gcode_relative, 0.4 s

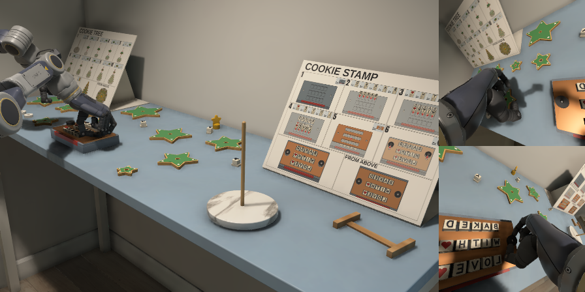R 448 -137 33, 0 0 -100, 86 -51 0, 11, tips 17 28 107, 18 64 108, 6 45 63, -10 43 56, -22 42 51. L 445 125 89, 0 0 -100, -86 -52 0, 22, tips 17 -21 107, 17 -73 108, 6 -43 74, -10 -40 66, -21 -39 60. Base. Camera -175 -1306 473, 64 68 -34, 73 -69 0

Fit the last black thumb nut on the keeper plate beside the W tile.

T1 G91 G1 X0.0 Y0.0 Z0.0 A0.0 B0.0 C0.0 S14.1
T1 M100 (thumb) -0.7 -8.1 1.8
T1 M100 (index) -2.0 11.4 4.8
T2 G91 G1 X-0.1 Y-1.2 Z-0.1 A0.0 B0.0 C0.0 S22.4
